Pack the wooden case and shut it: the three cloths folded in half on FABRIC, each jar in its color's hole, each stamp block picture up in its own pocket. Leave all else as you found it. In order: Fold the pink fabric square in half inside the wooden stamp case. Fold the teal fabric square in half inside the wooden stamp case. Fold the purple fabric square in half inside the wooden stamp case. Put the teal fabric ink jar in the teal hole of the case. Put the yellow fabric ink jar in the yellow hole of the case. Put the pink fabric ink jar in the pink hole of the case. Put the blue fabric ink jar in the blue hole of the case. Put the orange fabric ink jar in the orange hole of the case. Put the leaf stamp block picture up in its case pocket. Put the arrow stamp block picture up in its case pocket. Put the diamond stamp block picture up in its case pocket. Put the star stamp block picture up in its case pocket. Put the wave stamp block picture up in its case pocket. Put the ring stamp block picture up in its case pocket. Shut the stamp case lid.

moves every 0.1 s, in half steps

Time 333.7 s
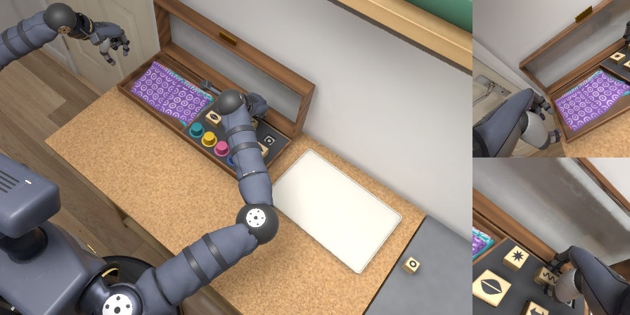C560 R515753432499600501562499578019t515530624i523564625m507564625r490543556l478542551e517712333 L419726467507600494436500423019t515477624i515430626m506457574r490459566l479461560e329708429

R500508500
hold
hold
hold
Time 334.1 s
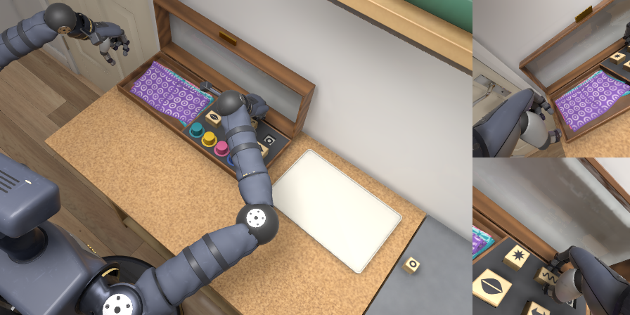C560 R515754432499600501562499578019t515530624i523564625m507564625r490543556l478542551e517713333 L419726467507600494436500423019t515477624i515430626m506457574r490459566l479461560e329708429

Rt503516495i500492497m499493497
hold
hold
hold
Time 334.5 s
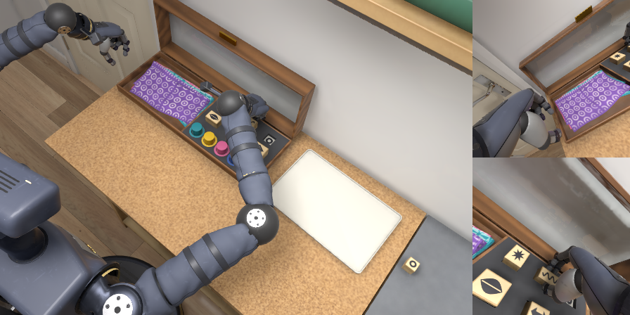C560 R515754432499600501562500578019t516530624i524564625m506564625r490543556l478542551e517713333 L419726467507600494436500423019t515477624i515430626m506457574r490459566l479461560e329708429

hold
Rt501509498i499495499m500496499
Rt500501500i500499500m500499500
Rt500499500i500501500m500501500
Rt500498500i500503500m500503500
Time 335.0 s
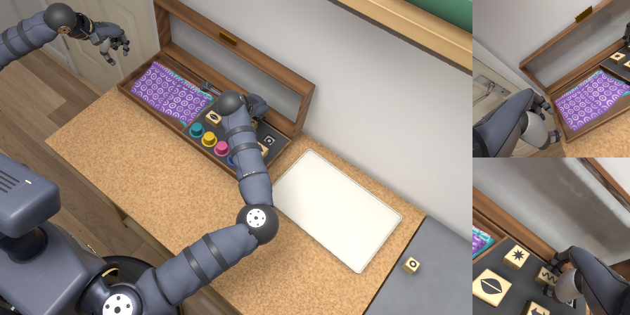C560 R515754432499600501562499578022t515528625i524565625m506565625r490543556l478542551e517713333 L419726467507600494436500423019t515477624i515430626m506457574r490459566l479461560e329708429

Rt500497500i500504500m500504500
Rt500493500i500506500m500506500r500499502l500499501
Rt500494500r500499504l500499504
Rl500499503
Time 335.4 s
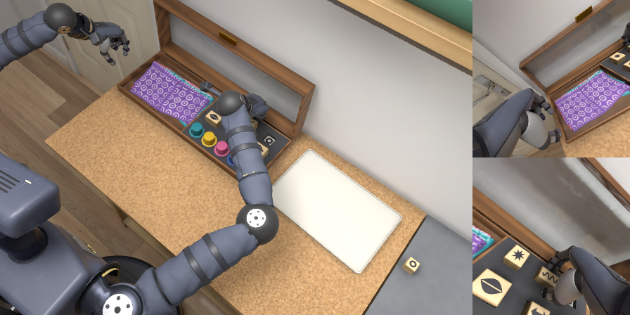C560 R515754432499600501562500578034t515522625i524571625m506571625r490541559l478541553e517713333 L419726467507600494436500423019t515477624i515430626m506457574r490459566l479461560e329708429

Rr500499506l501499505
Rl500500503
Rr500499505l500500503
Rr500500502l500500502
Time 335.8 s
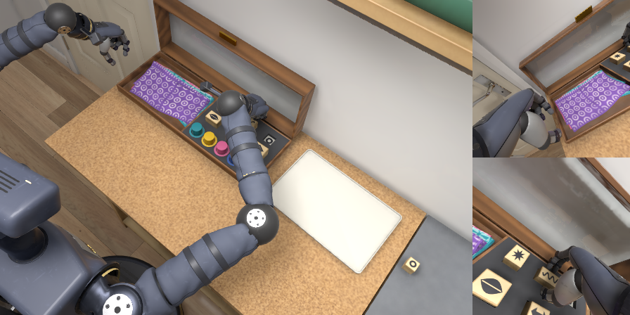C560 R515754432499600501562500578035t515522625i524572625m506572625r490540564l478540557e517713333 L419726467507600494436500423019t515477624i515430626m506457574r490459566l479461560e329708429

Rr500500502
hold
Rl501500501
R499494498t500496500i500504500m500504500
R499484498l500499501
R500470500500502500500l500499501
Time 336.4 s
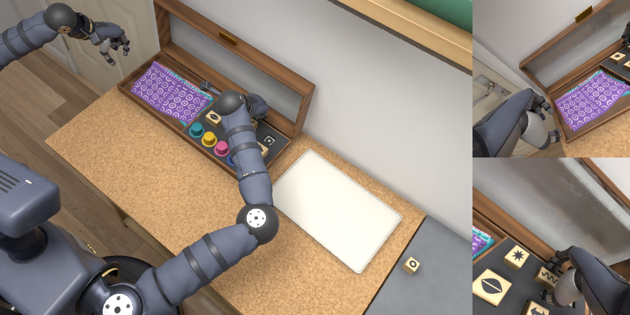C560 R515753432499600501562500578041t515519625i524575625m506575625r490540566l479540559e517712333 L419726467507600494436500423019t515477624i515430626m506457574r490459566l479461560e329708429

R500454497497502500500
R508450481497506500500
R525462453500516500500
R538476428500524500500
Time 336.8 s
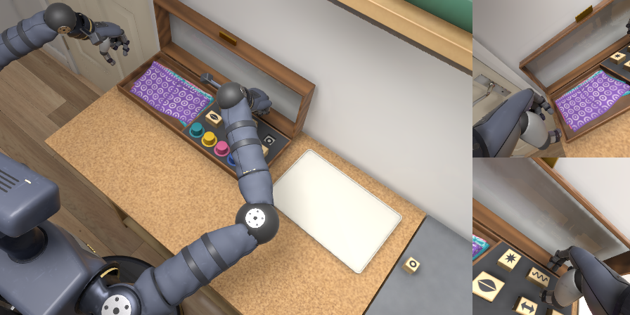C560 R517744428500600500567500575043t515518625i524576625m506576626r490540566l479539560e518708330 L419726467507600494436500423019t515477624i515430626m506457574r490459566l479461560e329708429

R546486415500530500500
R548492411498532501500
R549496410497532500500
R553496412497532500500
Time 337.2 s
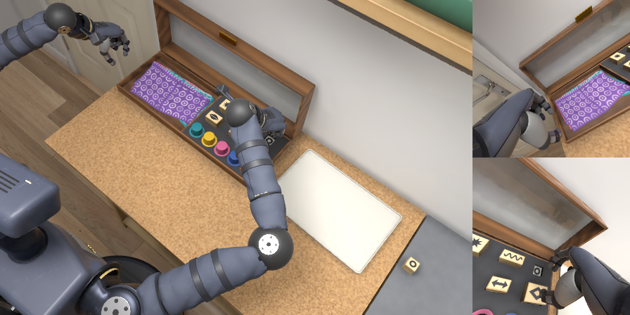C560 R527742409500600500582500558043t515518625i524576625m506576626r490540566l479539560e524706316 L419726467507600494436500423019t515477624i515430626m506457574r490459566l479461560e329708429

R557496414498532501500
R563498417500534500500
R566500422500534500500
R569502425498532501500
